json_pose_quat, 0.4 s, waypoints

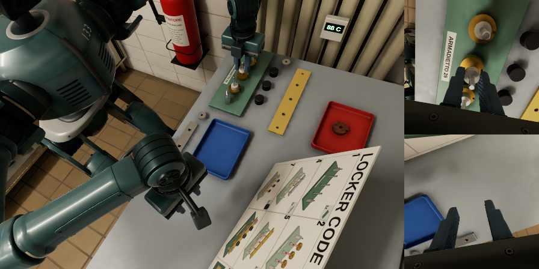R 487 -166 126, 0 1 -100, -25 -97 -1, 38. L 430 281 64, -1 -1 -100, 100 -4 -1, 21. Base. Camera 650 -254 655, -33 39 -86, 89 44 -14
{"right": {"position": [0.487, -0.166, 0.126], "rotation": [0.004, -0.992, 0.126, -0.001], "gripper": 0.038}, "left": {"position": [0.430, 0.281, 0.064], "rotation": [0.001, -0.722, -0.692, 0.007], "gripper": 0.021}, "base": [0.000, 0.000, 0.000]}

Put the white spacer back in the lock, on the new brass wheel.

{"left": {"position": [0.430, 0.281, 0.052], "gripper": 0.000}}
